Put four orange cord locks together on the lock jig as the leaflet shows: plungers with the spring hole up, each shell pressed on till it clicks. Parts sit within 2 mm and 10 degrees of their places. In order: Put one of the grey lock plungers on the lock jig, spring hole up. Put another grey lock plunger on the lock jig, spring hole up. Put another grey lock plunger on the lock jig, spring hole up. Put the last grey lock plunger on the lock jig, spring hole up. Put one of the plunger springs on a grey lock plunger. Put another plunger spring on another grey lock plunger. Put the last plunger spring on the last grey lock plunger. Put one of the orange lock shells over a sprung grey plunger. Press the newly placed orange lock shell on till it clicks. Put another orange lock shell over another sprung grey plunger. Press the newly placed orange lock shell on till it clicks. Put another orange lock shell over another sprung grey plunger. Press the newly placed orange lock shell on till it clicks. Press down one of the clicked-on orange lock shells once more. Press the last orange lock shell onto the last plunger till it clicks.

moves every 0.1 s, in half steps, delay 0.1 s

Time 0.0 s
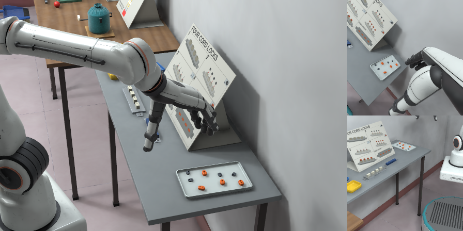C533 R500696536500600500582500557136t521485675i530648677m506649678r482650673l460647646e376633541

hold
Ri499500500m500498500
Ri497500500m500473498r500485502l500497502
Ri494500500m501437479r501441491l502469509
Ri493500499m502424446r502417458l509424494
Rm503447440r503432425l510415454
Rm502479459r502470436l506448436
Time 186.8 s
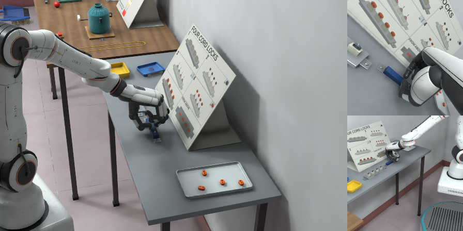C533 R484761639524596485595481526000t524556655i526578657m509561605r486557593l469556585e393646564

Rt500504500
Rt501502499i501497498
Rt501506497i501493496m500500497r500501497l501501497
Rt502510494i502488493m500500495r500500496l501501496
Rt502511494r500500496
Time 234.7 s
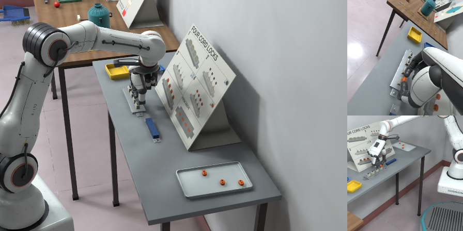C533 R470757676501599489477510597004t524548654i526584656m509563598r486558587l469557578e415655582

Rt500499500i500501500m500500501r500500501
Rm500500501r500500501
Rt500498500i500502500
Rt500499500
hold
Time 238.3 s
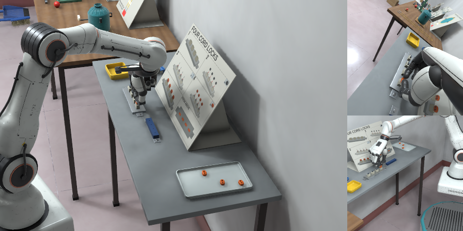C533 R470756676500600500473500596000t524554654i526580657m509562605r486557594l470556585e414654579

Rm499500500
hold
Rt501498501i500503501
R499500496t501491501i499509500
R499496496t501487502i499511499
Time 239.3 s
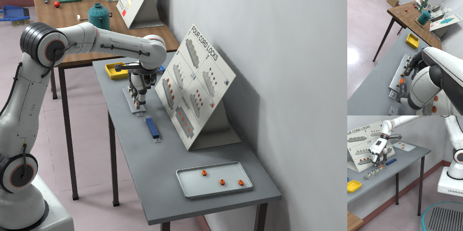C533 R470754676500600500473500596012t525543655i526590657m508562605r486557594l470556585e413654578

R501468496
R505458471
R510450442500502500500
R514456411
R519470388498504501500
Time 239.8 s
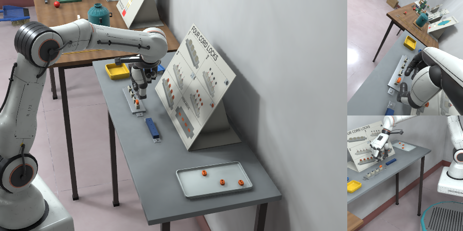C533 R471744668501600501474499597011t524544655i525590657m508562605r486557594l470556585e408650570

R523480374499504503500
R523482372499504503500
R524484376496504501500
R525486373496504501500
R535488377496504501500
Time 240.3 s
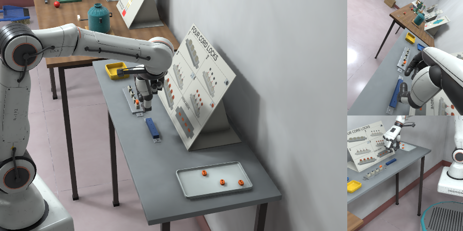C533 R477739635501600502478499598011t524544655i525590657m508562605r486557594l470556585e400646558

R547492383496504501500
R568500393494506502500
R584508404494506502500
R595512413496504501500
R597514419496504501500
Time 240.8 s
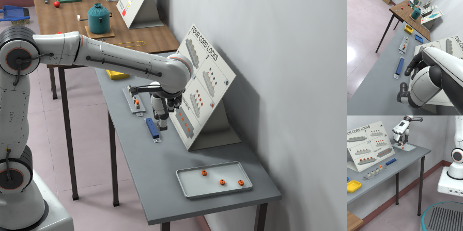C533 R494738606500600501483499599011t524544655i525590657m508562605r486557594l470556585e409648556

R600514420496506501500
R600514422497506499500
R600514422497504499500
R602514420497504499500
R600524422497506499500
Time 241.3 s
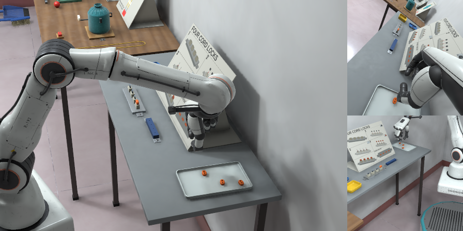C533 R522741585499600501487499599011t524544655i525590657m508562605r486557594l470556585e433659551

R592538427
R566558446499504496500
R538574468
R515566487499502496500
R503542497
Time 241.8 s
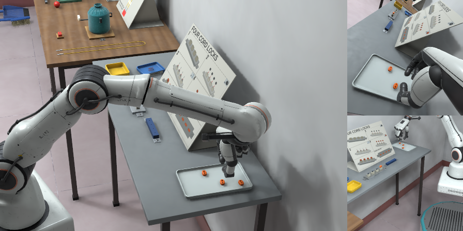C533 R540755571499600501491499600011t524544655i525590657m508562605r486557594l470556585e448671546

R500518500
R498506501
hold
hold
hold
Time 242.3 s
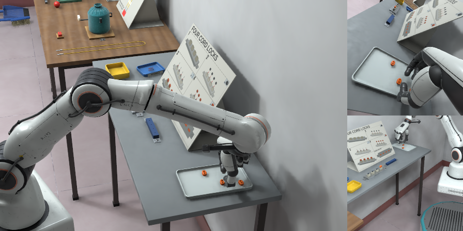C533 R540760571500600500491500600011t524544655i525590657m508562605r486557594l470556585e448671547

hold
R498498501
R497498503
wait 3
R494500496
R492502494500502500500
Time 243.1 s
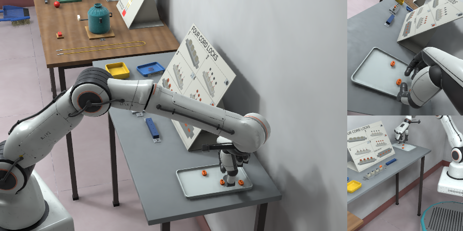C533 R540760571500600500491500600011t524544655i525590657m508562605r486557594l470556585e448671547

R489508493
R490514495
R492514496
R496508499
R496506501
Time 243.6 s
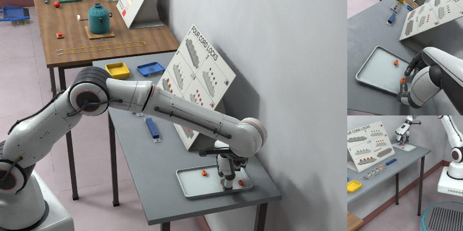C533 R538763570500600500492500600011t524544655i525590657m508562605r486557594l470556585e447670546

R498504501
R497502499
hold
hold
hold
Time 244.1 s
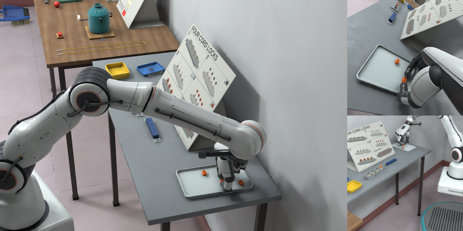C533 R538764570500600500492500600011t524544655i525590657m508562605r486557594l470556585e447670546

R498498501t500504500i500495500
hold
Rt500504500i500495500
Rt500503500i500494500
Rt500503500
Rt500499499i500498499
Rt501501498i501497498m500500498r500500498l500500498
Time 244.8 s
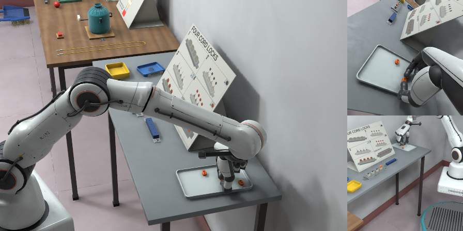C533 R538764570500600500492500600003t524548656i525584658m508562605r486557594l470556585e447670546

Rm501500496r500500496l500500496
Rt500503499i500497499m501500495r500500496
Ri500497499m500500496r500500496l501501497
Rm500500497r500501497l500501497
Rm500500498
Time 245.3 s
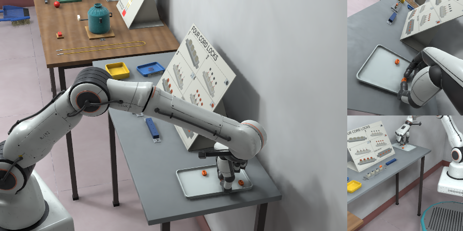C533 R538764570500600500492500600004t524547655i525583657m509562599r486557589l470556580e448670546

Rr499502498
R498494501
R498490501
R498480501
R497472499
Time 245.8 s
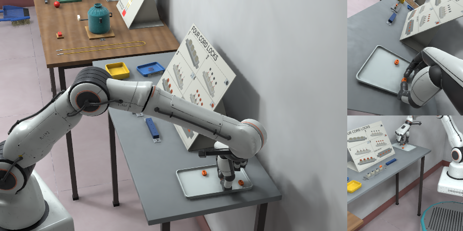C533 R538762570500600500492500600004t524547655i525583657m509562598r486559586l469557578e447670546

R493456504500504500500
R484436516500510500500
R465432539500520500500
R442450566498532501500
R427472584498542501500
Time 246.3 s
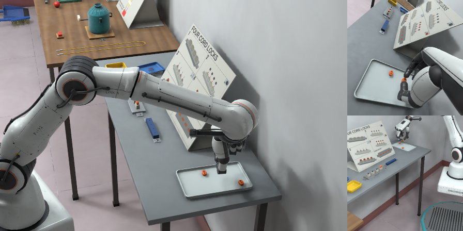C533 R531749578500600500507500600004t524547655i525583657m509562598r486559586l469557578e434659550

R424486587500548500500
R424494587502552499500
R423494585501554497500
R429494579501552497500
R437494570501546497500
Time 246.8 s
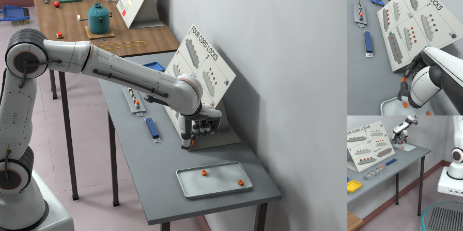C533 R511746601499600500553501585004t524547655i525583657m509562598r486559586l469557578e403647555

R446496560499542498500
R453496554499536498500
R459496547499530498500
R463498542500526500500
R465498541502526499500
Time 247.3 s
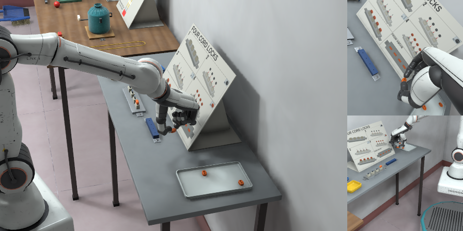C533 R499746615500600499578501563004t524547655i525583657m509562598r486559586l469557578e388645553

R466498543502526499500
R467496547500524500500
R468498549500524500500
R470498548500524500500
R468500557500526500500
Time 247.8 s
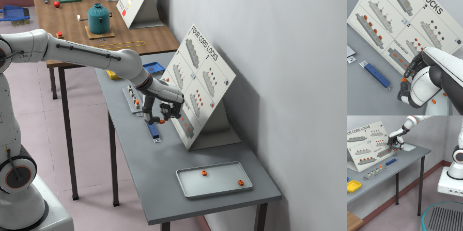C533 R490746628500600500590500543004t524547655i525583657m509562598r486559586l469557578e385645551

R467500570500526500500
R465502577500526500500
R463502590500518500500
R460504606
R456504614
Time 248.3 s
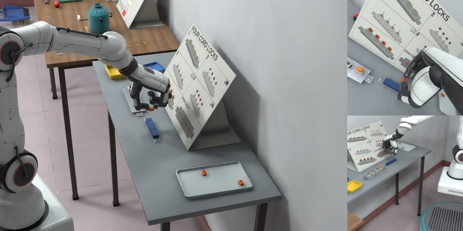C533 R480746652500600499597500526004t524547655i525583657m509562598r486559586l469557578e392646560

R454504615
R455504616
R458506613
R462510599
R467516583
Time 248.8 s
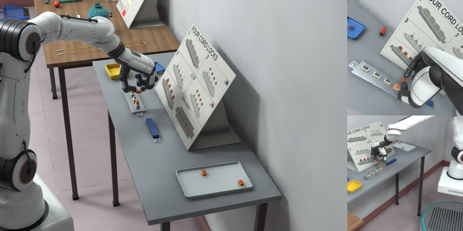C533 R468748682500600499597500526004t524547655i525583657m509562598r486559586l469557578e398651580

R479520551
R492522520
R501514502
R501504497
hold
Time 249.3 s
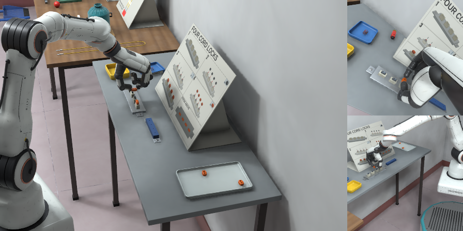C533 R466753690500600499597500526004t524547655i525583657m509562598r486559586l469557578e399653586

hold
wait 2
R501498496
hold
R501498496
hold
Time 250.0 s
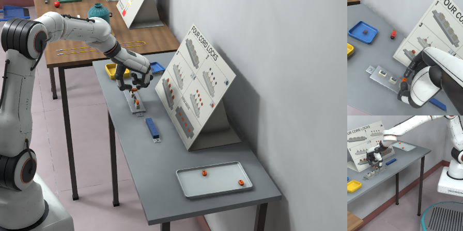C533 R466753690500600500596500526004t524547655i525583657m509562598r486559586l469557578e399653586

hold
R497506503478500492500
R494514508456500487500
R493520511442500486500
R495520510437500483500
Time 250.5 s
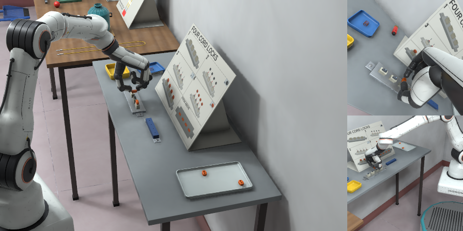C533 R466755689507596474597500526004t524547655i525583657m509562598r486559586l469557578e401660599

R494520508442500484500
R496520506453500486500
R499514503472498492500
R499510498
R501506496
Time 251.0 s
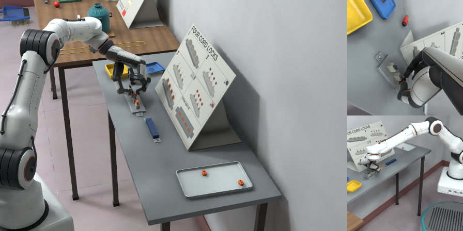C533 R466759690516581444596500527004t524547655i525583657m509562598r486559586l469557578e401674616

R499506498
R499506498
R499506496
R500504494
R501504496
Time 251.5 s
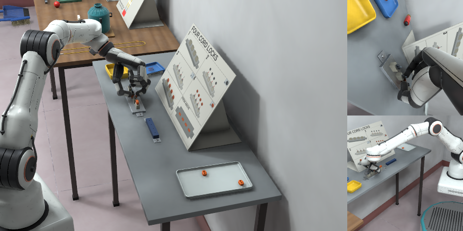C533 R466761689516581443596500527003t524548655i525583657m509562598r486559586l469557578e401675616

R501500496
R501500496504500501500
R500500494507500502500
R500500494508502504500
R501500496505502503500
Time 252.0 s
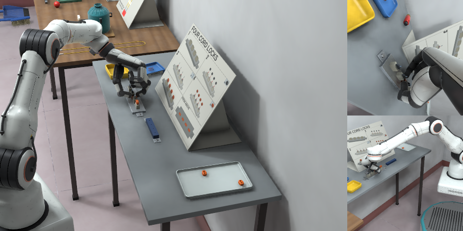C533 R466761689514583447596500526003t524548655i525583657m509562598r486559586l469557578e402673615

hold
hold
Rt501501500i500499500
Rt501500500i500499500
Rt500499500i500501500
Rt500498500i500502500
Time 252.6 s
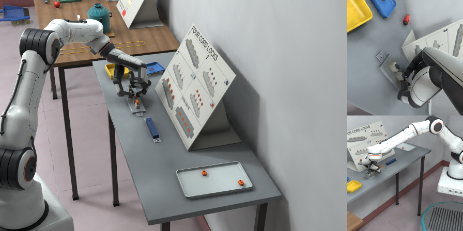C533 R466761689514584447597500526004t524547655i525583657m509562598r486559586l469557578e402673614

Rt500497500i500503500
hold
Rt500499500i499503500m500500502r500500502l500500501
Rt500501500m500500503r500500503l500500502
R501496496512500504500m500499504l501498504
R502496493532500513500m500500503r500500503l501498504
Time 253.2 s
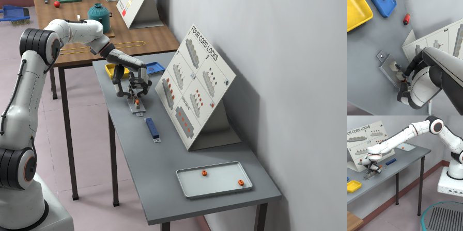C533 R466762689514584448597500526008t524545655i525587657m509561600r486559589l469557580e402672613

R504494488546500518500t500501500m500500503r500500503l501500502
R504496486552502523500m499500503l501500502
R503496489552504523500m499501503r500499502
R503496491547504520500
R503496491537504515500r500499502
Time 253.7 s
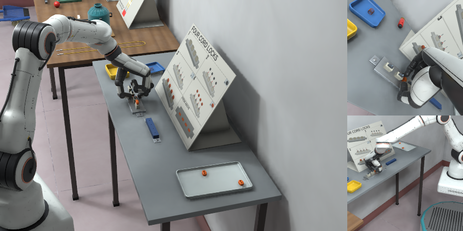C533 R466762689497599485596507526007t524546655i525588657m509561604r486558592l470555584e402657593

R502496493520502508500
hold
hold
hold
Rt500505500i501494500
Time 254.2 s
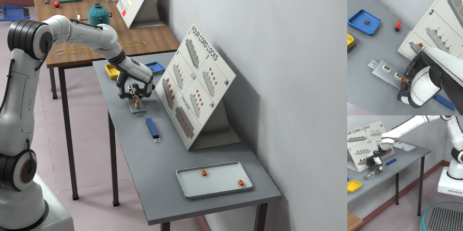C533 R466762689491600498596509526008t524546655i525588657m509562605r486557594l470555584e402655590

hold
Ri501494499
Rt500500499i500498499
R499500498t500501498i500497498m500500497r500500497l500501498
Ri500498498m500500496r500500496l501501497
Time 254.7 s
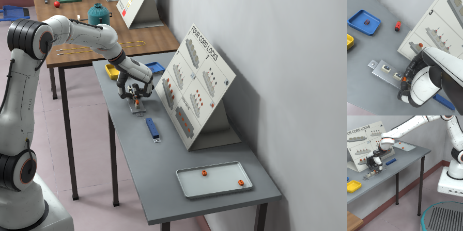C533 R466762689491600498596509526004t524548655i525584657m509562604r486557593l470555584e402655590

Rt500503499i500497499m500500495r500500496l501501496
Rt501504499m500500496r500500496l500501497
R499496498
R499494498t501503499m500500498r500501497l500501498
R499492498
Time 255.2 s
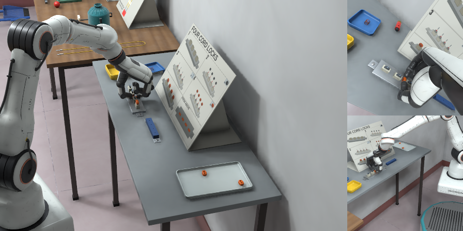C533 R466762689491600497596509526004t524548655i525584657m509562598r486558587l469557579e402655589

R498488501
R498484501
R499482503
R498478501
R499476498
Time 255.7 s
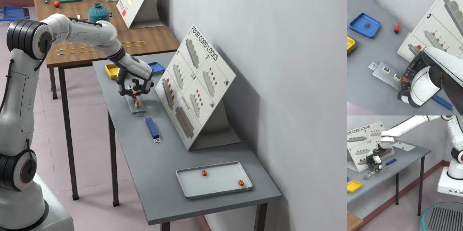C533 R465758690492600498596509526004t524548655i525584657m509562597r486558586l469557578e402655589

R499476498500498500500
R501478497500492500500
R501482496502476499500
R501486496501454497500
R500492494501444497500
